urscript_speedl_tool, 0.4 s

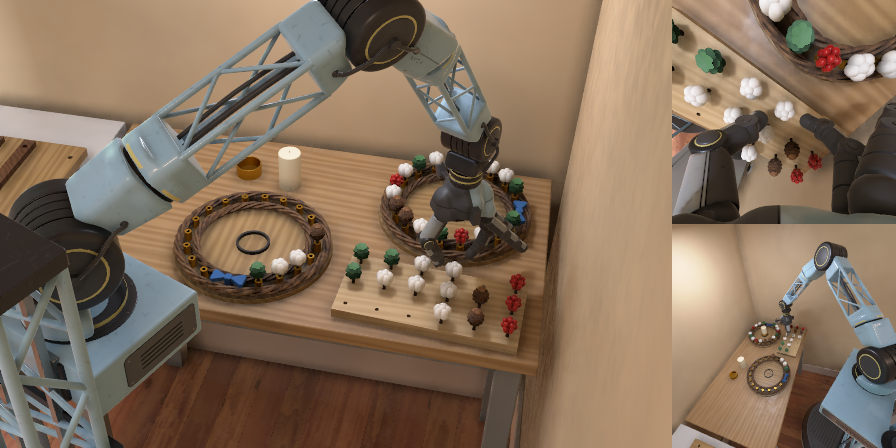R 239 1178 1339, -1 100 0, 95 1 30, 43, tips 0 -34 176, 30 125 157, 0 32 178, -30 125 157. Base. Camera 1271, 1 64 77, 100 -1 0

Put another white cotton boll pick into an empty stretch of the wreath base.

speedl(in_tool([0.000, 0.000, 0.060, 0.00, 0.00, 0.00]), a=5)
rq_move(183)
set_thumb([0.000, 0.000, 0.000])
set_index([0.000, 0.000, 0.000])
set_middle([0.000, 0.000, 0.000])
set_ring([0.000, 0.000, 0.000])
set_base([0.000, 0.000, 0.000])
